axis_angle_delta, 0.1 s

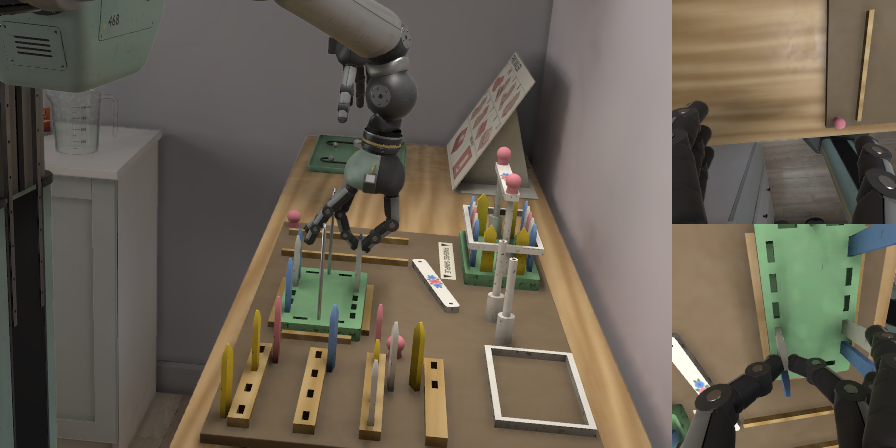R 535 -20 117, -11 -3 -99, -98 -17 12, 0, tips 0 -9 144, 23 78 145, 0 9 146, -23 83 144. L 407 426 228, 0 0 -100, 0 -100 0, 126, tips 0 76 145, 23 -74 147, 0 -74 147, -23 -74 147. Base. Camera 817 -1439 631, -21 92 -32, 97 24 7

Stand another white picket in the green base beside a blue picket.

right position: 0.0 0.0 -0.3; rotation: 0.54 -0.76 0.36 0.1; gripper: 0.0; thumb: 0.0 1.4 -0.7; index: 0.0 0.0 0.0; middle: 0.0 -2.1 -1.1; ring: 0.0 0.5 -0.4
left position: 0.0 0.0 0.0; rotation: 0.87 0.49 0.01 0.1
base: 0.0 0.0 0.0
